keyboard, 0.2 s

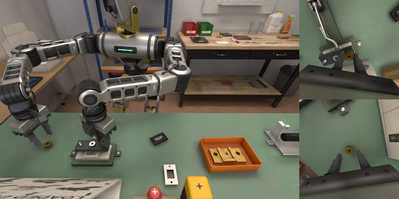R -411 466 368, 0 100 0, -21 0 -98, 46. L -163 440 332, 0 100 0, 84 0 -54, 28. Base. Camera 1384, 0 60 80, 100 0 0

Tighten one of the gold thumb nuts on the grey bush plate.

L> e17 z10
